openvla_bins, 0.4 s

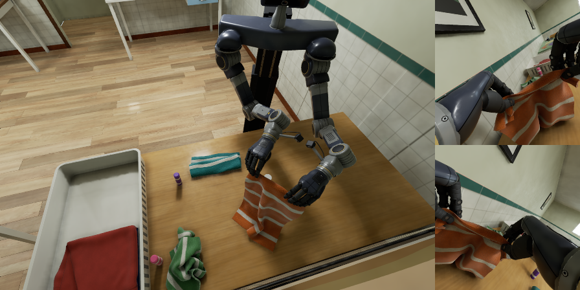R 156 111 764, -21 92 34, -57 17 -80, 3, tips 15 38 124, 22 57 126, 4 56 127, -12 50 122, -27 51 110. L 262 188 704, -52 69 51, 57 -16 80, 1, tips 16 -37 125, 23 -53 127, 4 -53 126, -12 -47 121, -28 -49 109. Base. Camera 1733, -1 -59 -80

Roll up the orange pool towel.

127 109 102 128 128 128 0 128 128 128 128 128 128 128 128 128 128 128 128 128 128 128 127 109 103 128 128 128 0 128 128 128 128 128 128 128 128 128 128 128 128 128 128 128 128 128 128
